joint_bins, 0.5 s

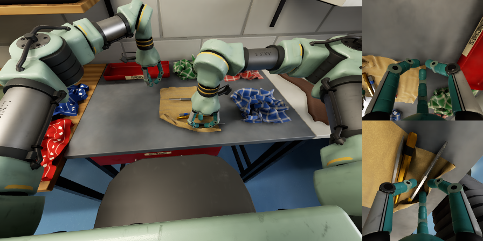R joints 98 32 -92 121 -118 108 59, 402 -108 806, 0 0 -100, -100 7 0, 26, tips 0 -22 146, 17 10 145, -18 10 145. L joints 99 10 -94 54 -119 114 48, 626 80 840, 0 0 -100, 75 66 0, 15, tips 0 16 146, 14 -7 147, -13 -8 147. Torso joints 178. Base. Head -5 51. Camera 102 -7 1207, 62 -5 -78, -8 -100 0

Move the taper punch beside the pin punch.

125 128 127 129 125 126 129 59 128 128 128 128 128 128 128 128 128 128 128 128 128 128 128 128 27 128 128 128 128 128 128 128 128 128 128 128 128 128 128 128
